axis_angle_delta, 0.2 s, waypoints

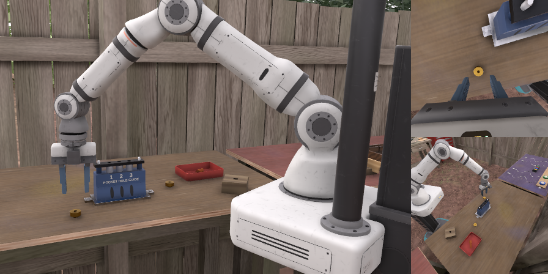R 607 287 81, -1 0 -100, -57 -82 0, 47. Base. Camera -349 886 469, 63 -75 -21, -76 -65 3

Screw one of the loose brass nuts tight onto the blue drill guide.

position: 0.0 0.3 -1.7; rotation: -0.01 0.00 1.00 6.2
